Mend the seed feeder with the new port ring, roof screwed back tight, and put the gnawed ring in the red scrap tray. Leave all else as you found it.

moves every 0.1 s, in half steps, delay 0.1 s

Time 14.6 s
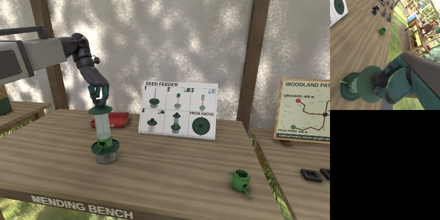C522 R432564424484598492590510457024t520524622i524566623m509560622r492529567l483530559e404515415

R505500511500462500500t499541480r500500496
R505500513502460500500
R503500514502456500500
R501500514502450500500
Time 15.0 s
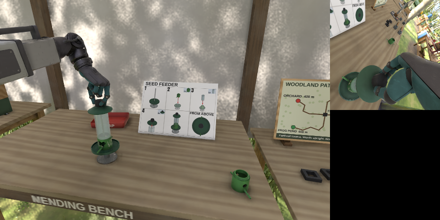C522 R433564425487598488598511483024t517524622i527565623m509561622r492529565l484531557e402515409

R501500512502440500500
R498500511500428500500i494479493m495479489r499500498
R496500509500414500500t509541479
R494500510502398502500
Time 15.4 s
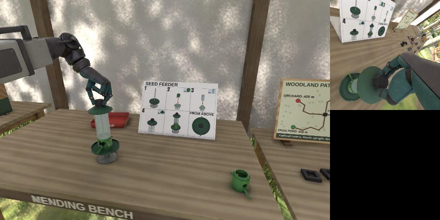C522 R433564426495598482593511534023t511524622i527563623m509562623r492529565l483531557e402515399

R494500510502386502500t511542479
R492500508500384500500
R491500506500384500500
R491500504500386502500
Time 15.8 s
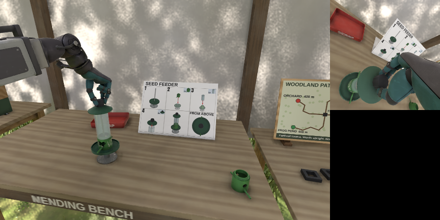C522 R433564427510598485535511593024t512524622i526564623m509561623r492529565l483531557e409515387

R488500503500386502500
R488500501500386502500t511542479l500500501
R489500498498384502500
R491500496498384500500
